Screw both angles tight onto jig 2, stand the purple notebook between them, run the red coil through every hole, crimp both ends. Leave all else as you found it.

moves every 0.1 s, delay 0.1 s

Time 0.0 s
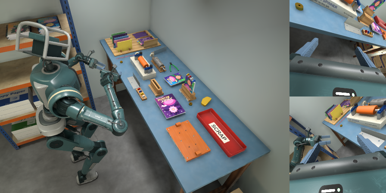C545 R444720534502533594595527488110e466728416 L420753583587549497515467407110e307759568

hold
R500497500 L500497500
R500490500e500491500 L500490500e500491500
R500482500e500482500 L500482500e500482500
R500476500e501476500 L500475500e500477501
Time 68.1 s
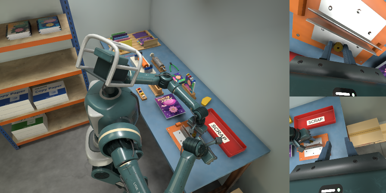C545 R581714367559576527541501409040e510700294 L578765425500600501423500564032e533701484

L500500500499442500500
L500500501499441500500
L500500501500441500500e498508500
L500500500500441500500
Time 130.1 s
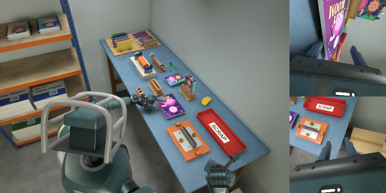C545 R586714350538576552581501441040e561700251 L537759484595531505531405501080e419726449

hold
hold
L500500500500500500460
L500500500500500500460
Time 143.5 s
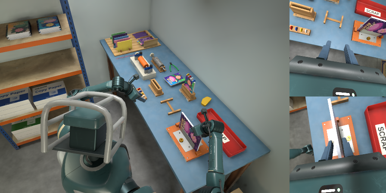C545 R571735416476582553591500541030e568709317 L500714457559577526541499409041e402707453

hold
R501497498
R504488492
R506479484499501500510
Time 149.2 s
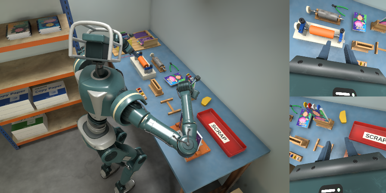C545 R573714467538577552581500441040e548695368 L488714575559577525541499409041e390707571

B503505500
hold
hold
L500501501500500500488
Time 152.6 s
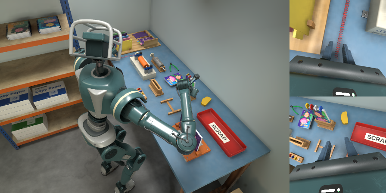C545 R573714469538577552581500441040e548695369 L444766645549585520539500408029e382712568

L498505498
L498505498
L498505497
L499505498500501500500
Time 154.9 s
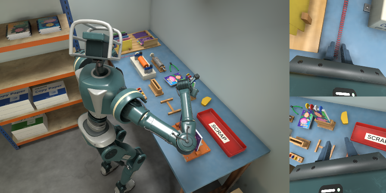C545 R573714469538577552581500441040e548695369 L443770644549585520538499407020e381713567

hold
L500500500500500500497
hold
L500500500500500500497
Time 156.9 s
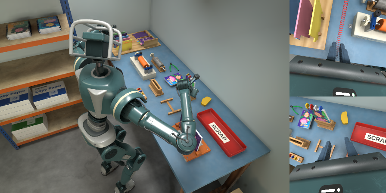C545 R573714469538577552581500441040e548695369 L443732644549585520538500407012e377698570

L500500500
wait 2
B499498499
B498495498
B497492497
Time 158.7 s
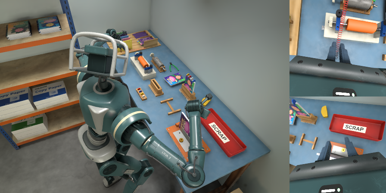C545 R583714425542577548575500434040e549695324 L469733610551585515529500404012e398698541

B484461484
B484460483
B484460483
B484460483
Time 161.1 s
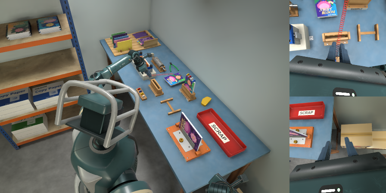C545 R590714330550577540561500421040e538695240 L513733533553585506511500401012e429698480

L500498500
L501488498500502501500
L502475495500504501500
L502459492500506501500
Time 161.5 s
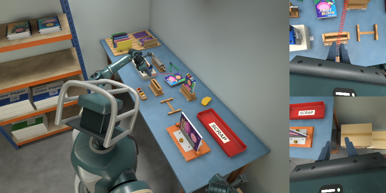C545 R590714330550577540561500421040e538695240 L513727533552585504508500400012e431698481

L503448490501508502500
L504442489501510502500
L505441488500510502500
L507443483500509502500
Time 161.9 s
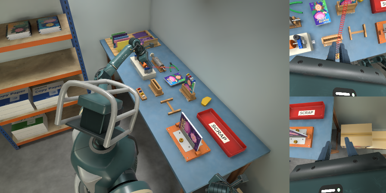C545 R590714330550577540561500421040e538695240 L515704528550587498495501400012e442694483

L511448475500510502500e529478502
Re500499500 L517460464500511502500e516477501
L523472454501512502500e507481501
Re499497498 L526486448501512502500e503489500
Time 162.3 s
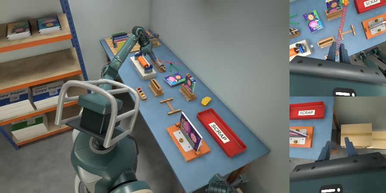C545 R590714330551577540561500421040e538694240 L522686514546588492480501402012e450685483

L527496445500511501500e506497500
L527500445499510501500
L528500444499510501500e516500498
Re501503502 L528501444499510500500e516499498
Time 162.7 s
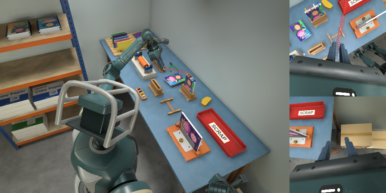C545 R590714330550577540561500421040e538694240 L533685491542589485465501406012e454684483

L528500444499510500500e520498497
L528500445499510500500
L528500444499510500500
L527501445499509500500
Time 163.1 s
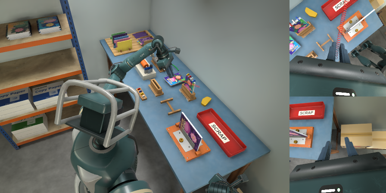C545 R590714330550577540561500421040e538694240 L545685467539589479452500412012e465684481

L527499445499510500500
L528499445499510500500
L528500445499510500500
L527500445499509500500
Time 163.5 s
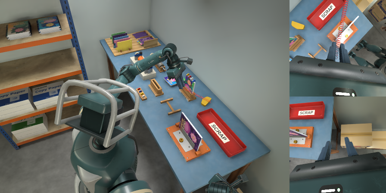C545 R590714330550577540561500421040e538694240 L556685444535589472440499420012e480683475

L527500445499509499500
L527500445499510499500
R501501501501498500515 L527500444499510499500
R504506506505490501500 L528500444499510499500
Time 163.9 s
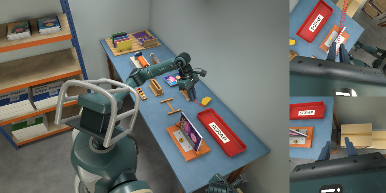C545 R590714330550577540562501422043e538694240 L568685420532589466429499429012e495681465

R508512511509481502500 L527502445499510499500
R511516515513474501500 L526511449498511498500
R513517517516470500500 L523521453498512498500
R514516518519469498500e504524508 L518534463498511498500
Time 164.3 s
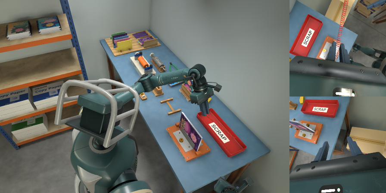C545 R594721336529568567585514449055e535696238 L578690398527588460419499442012e507681452

R515516517520470497500e510536517 L514545472499509498500
R514516516521470496500 L510554481498508499500
R513514516523470495500 L507557485498509499500
R509512515526472494500 L505554490498508498500
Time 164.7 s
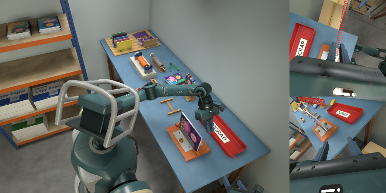C545 R600728343497543590598519495055e541713249 L583711389523586455412499453012e510693448

R505509514526474493500 L503548493499507498500
R500506520524478494500 L501539496499505499500
R496505528520483495500 L501531498499503499500
R492504530516488496500 L500518500
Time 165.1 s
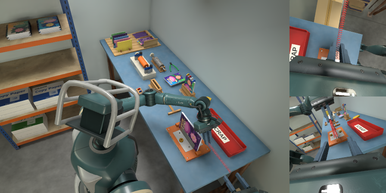C545 R600731351468511594595507532055e549725270 L583728386521585451408500460012e508703447

R489500526513490497500 L500506501
R492498516508494498500
L500500500
R500500501500500500500
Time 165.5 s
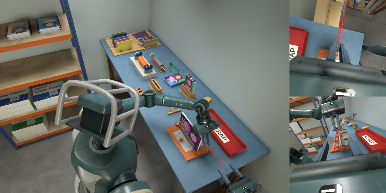C545 R597731359459500591591500541055e551728279 L583730386521585451408500460012e508704448

hold
hold
hold
R500501500504500491497
R499501500509500480500
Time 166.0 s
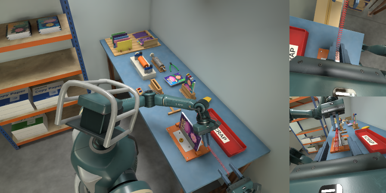C545 R597731359459500591591495541052e551728279 L583730386521585451408500460012e508704448

R498501502514501468497
R498501502518501459500
R498502503520501455497
R498501503519501456500
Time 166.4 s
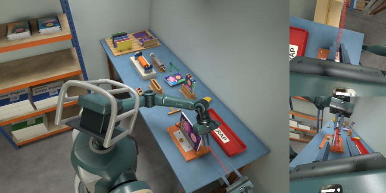C545 R596731360460500592573440532046e549731281 L583730386521585451408500460012e508704448

R498501502515501464497
R498501501511500474500
R499500501506500487497
R500500501502500496500
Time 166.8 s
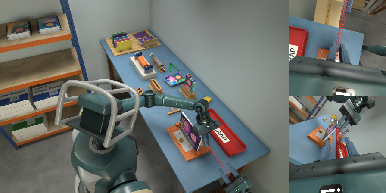C545 R595732361460500592544412519040e548733282 L583730386521585451408500460012e508704448

R500500500500500499497
hold
R500500499500500500497
hold
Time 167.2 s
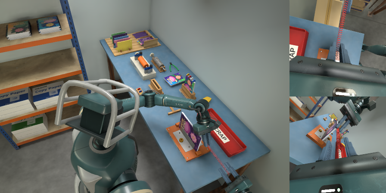C545 R595732361460500592543412519034e548733282 L583730386521585451408500460012e508704448

R501500500500500501497
hold
R500500500500500500497
hold
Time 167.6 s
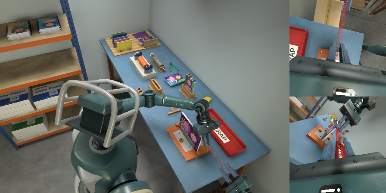C545 R596732361460500592543412519028e548733282 L583730386521585451408500460012e508704448

R500500500500500500497
hold
R500500500500500500497
hold
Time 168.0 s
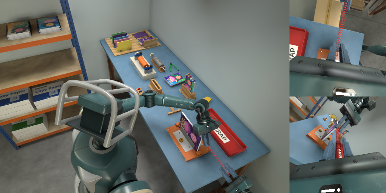C545 R596732361460500592543412519022e548733282 L583730386521585451408500460012e508704448

R500500500500500500497
hold
R500500500500500500497
hold
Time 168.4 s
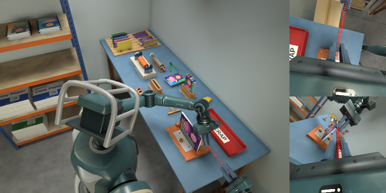C545 R596732361460500592543412519016e548733282 L583730386521585451408500460012e508704448

R500500500500500500497
hold
R500500500500500500497
hold
R500500500500500500497
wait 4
L500500500500500500533
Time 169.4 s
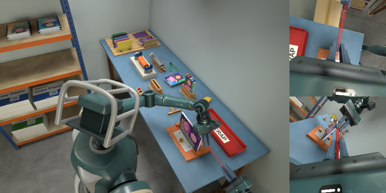C545 R596732361460500592543412519011e548733282 L583730386521585451408500460012e508704447

hold
hold
hold
hold
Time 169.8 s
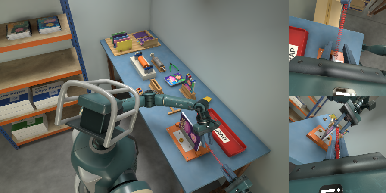C545 R596732361460500592543412519011e548733282 L583730386521585451408500460042e508704447

hold
R499500500502500496500 L498500504
R498500501505500488500 L495500511
R498500502507499483500 L492500518
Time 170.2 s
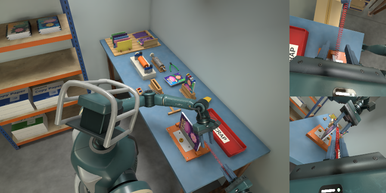C545 R595732361460500592537408516011e548733283 L583730388521585451408500460045e507704449

R498500502507499482500 L490499522500501500500
R498501502506500486500 L490500522
R499501501503500493500 L491502521
R500500500 L492504519
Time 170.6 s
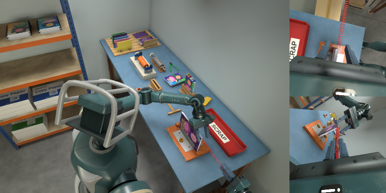C545 R594732361459500591518402508011e547734284 L579730397521585451408500461045e502705455

L493506516
L495505511500500500497
hold
L499500501500500500497
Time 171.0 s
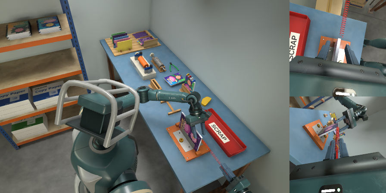C545 R595732361459500591518402508011e548734284 L576732402521585451408500461042e498706458

L500500500500500500497
hold
L500500500500500500497
hold
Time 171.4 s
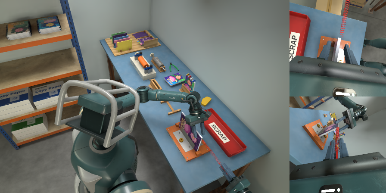C545 R595732361459500591518402508011e547734284 L576732402521585451408500461036e498706458

L500500500500500500497
hold
L500500500500500500497
hold
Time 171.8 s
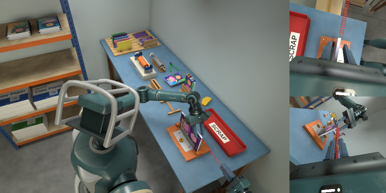C545 R595732361459500591518402508011e548734284 L576732402521585451408500461030e498706458

L500500500500500500497
hold
L500500500500500500497
hold
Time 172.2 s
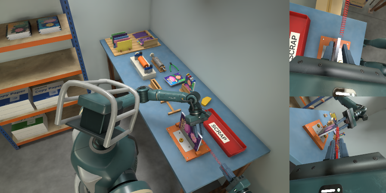C545 R595732361459500591518402508011e548734284 L576732402521585451408500461024e498706458

L500500500500500500497
hold
L500500500500500500497
hold
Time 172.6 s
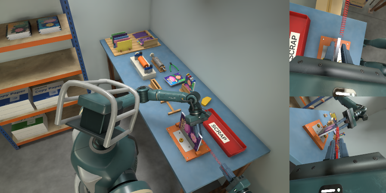C545 R595732361459500591518402508011e547734284 L576732402521585451408500461018e498706458

L500500500500500500497
hold
L500500500500500500497
hold
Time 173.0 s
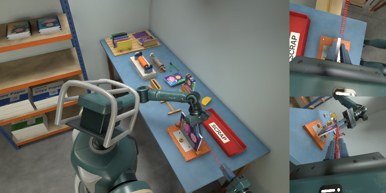C545 R595732361459500591518402508011e547734284 L576732402521585451408500461012e498706458

L500500500500500500497
hold
L500500500500500500497
hold
